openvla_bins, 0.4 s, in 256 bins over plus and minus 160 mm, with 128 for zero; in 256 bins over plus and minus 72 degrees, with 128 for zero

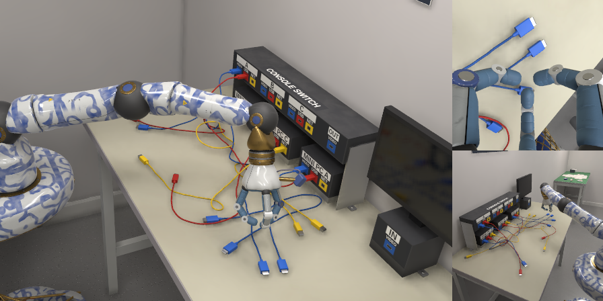R 82 175 1278, 1 99 16, -76 11 -64, 19, tips 0 -18 133, 15 8 132, -15 9 133. Base. Camera 909, 7 -84 -53

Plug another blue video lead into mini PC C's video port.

128 139 129 126 128 128 35 128 128 128 128 128 128 128 128 128 128 128 128
